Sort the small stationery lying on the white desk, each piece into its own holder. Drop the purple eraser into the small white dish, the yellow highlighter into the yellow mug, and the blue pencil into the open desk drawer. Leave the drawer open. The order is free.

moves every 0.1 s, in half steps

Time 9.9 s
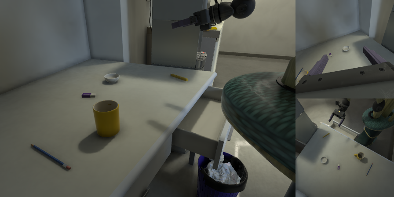C527 R536516448416529546549502587110e597428390

R500500500500500500460
R487506497498498499460
R467516496498496496460
R440528495496492492464
R418538493494490488500
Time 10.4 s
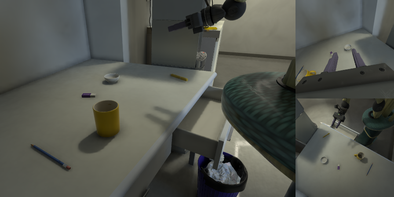C527 R526521448415534541545502589045e593430393

R407542491494488485500
R404546489494488485500
R401546489496488486500
R402546490496488486500
R404546489494488485500
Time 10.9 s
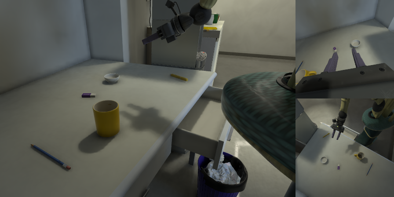C527 R500534445417547530534501594045e578437400

R404546489494488485500
R404546489497486485500
R404546491497486485500
R407546491497488485500
R405548490497488485500
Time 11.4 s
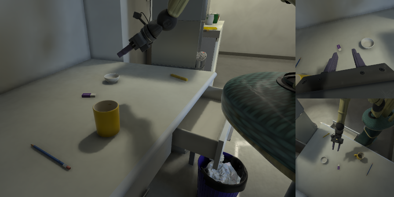C527 R474546442422559518523501597045e563448406

R406550488497488485500
R408554490499488486500
R422550491499488489500e496594562
R443540494499492492500e529606575
R459530503501496493500e531604564
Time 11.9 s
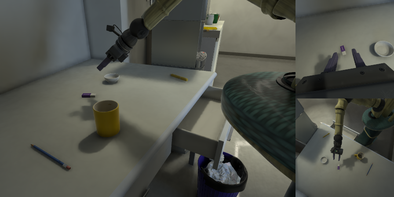C527 R454559440427568510514500599045e558470419

R462526500501494493500e508592540
R451540494499492492500e481592523
R439560492499490489500e454606509
R439576492499488486500e443608494
R451578494500488487500
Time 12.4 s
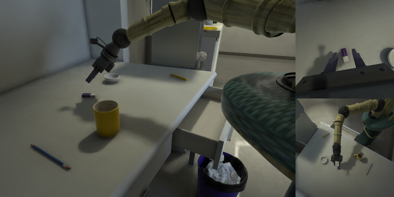C527 R439574439435576503505500600045e552498424

R470568496500490490500
R487554497501494493500
R496534499
R498514499
R500502500500500500500
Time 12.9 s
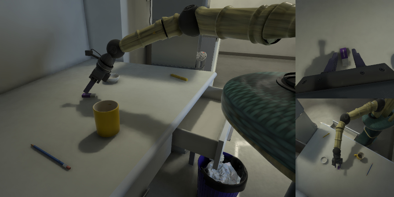C527 R436584438438578501501500600045e545511422

hold
hold
R501502498
R500506497
R498508496500498500500
R498510496
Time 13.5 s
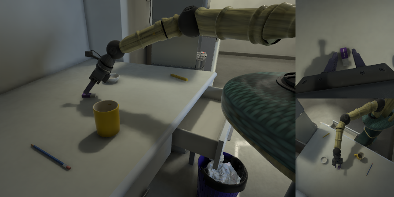C527 R436585438438578500500500600045e545512421

R498510496
R499510494
R500510497
R501510498
R500510500
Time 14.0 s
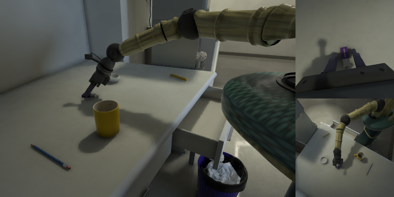C527 R436588437438578500500500600045e544514421

R500510500
R500510500
R500510500
R500510500
R500500500
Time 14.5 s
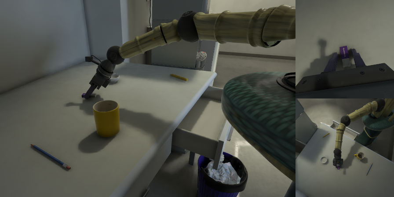C527 R436591437438578500500500600045e544516421

hold
hold
hold
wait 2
R500500500500500500460
R500500500500500500460
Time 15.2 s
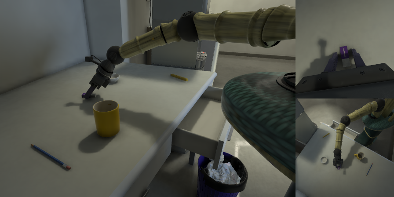C527 R436591437438578500500500600045e544515421

R500500500500500500460
R502500501500500500476
R500498500
R500486503500502500500
R502466507500506500500
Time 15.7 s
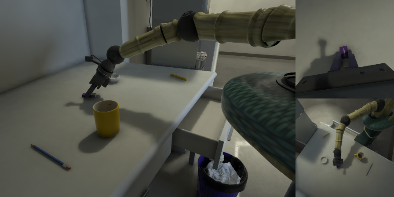C527 R436590437438578500500500600021e544515421

R510450529502518501500
R521446556500530500500
R529454578500538500500
R536466589500542500500
R537478594501544498500
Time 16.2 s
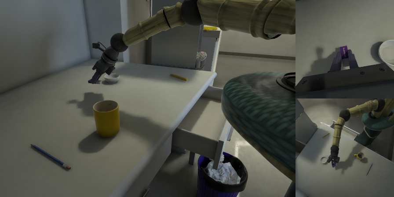C527 R441579450440578514524500597021e547501422

R537486597501544498500
R537492597502544501500
R540494597502544501500
R536498589500540500500
R531504576501534498500
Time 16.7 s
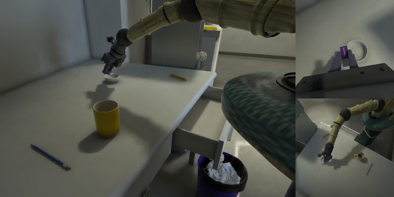C527 R452576478452578539563500578021e545500421

R524512556501526498500
R517518537502518501500
R509516520502510501500
hold
hold
